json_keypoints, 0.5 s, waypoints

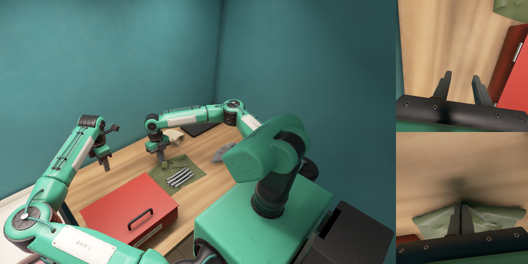R 640 -88 25, -23 0 -97, -1 -100 1, 2. L 683 168 132, 0 -1 -100, -100 -1 0, 40. Base. Camera -63 374 841, 56 -56 -61, -69 -72 3
{"right": {"points": [667.6, -87.8, 141.6, 639.7, -77.3, 24.9, 639.6, -99.1, 25.0]}, "left": {"points": [682.2, 168.7, 252.4, 652.7, 167.6, 132.3, 712.4, 168.0, 132.5]}, "base": [0.0, 0.0, 0.000]}

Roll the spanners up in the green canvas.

{"right": {"points": [671.1, -89.0, 138.7, 640.8, -77.6, 22.6, 640.6, -100.4, 22.6]}, "left": {"points": [682.4, 168.1, 252.4, 652.8, 167.2, 132.4, 712.6, 167.5, 132.5]}}
